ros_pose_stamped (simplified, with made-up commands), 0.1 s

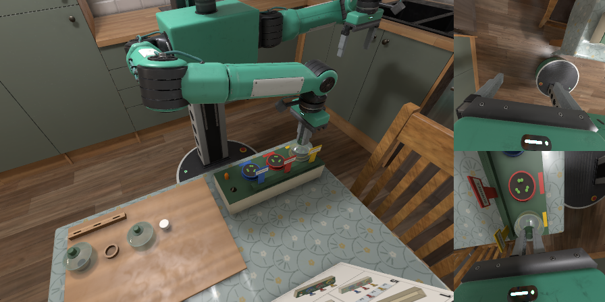R 515 113 137, 0 0 -100, -100 2 0, 14. L 338 442 285, 0 1 -100, 0 -100 -1, 110. Camera 913 -303 635, -66 26 -71, 42 91 -6
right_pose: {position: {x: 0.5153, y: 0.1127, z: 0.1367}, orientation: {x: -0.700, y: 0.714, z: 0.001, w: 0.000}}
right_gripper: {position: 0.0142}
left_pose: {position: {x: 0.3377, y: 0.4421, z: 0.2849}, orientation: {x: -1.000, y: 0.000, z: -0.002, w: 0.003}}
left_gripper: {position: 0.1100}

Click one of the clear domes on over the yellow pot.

right_pose: {position: {x: 0.5142, y: 0.1124, z: 0.1299}, orientation: {x: -0.700, y: 0.714, z: 0.001, w: 0.000}}
right_gripper: {position: 0.0000}
left_pose: {position: {x: 0.3377, y: 0.4420, z: 0.2849}, orientation: {x: -1.000, y: 0.000, z: -0.002, w: 0.004}}
